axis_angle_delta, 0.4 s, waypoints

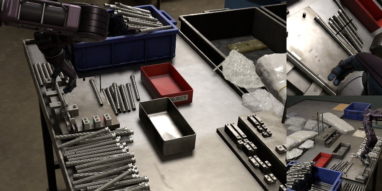R 301 -26 101, -36 -1 -93, 93 0 -36, 27, tips 13 19 105, 20 59 105, 6 59 105, -8 34 55, -18 33 50. Camera 95 -1388 906, 30 80 -52, 94 -34 2

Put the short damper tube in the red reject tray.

position: 0.7 5.3 -1.0; rotation: 0.02 -1.00 0.01 6.0; thumb: 0.0 0.0 0.0; index: 0.1 0.2 0.0; little: 0.0 0.0 0.0
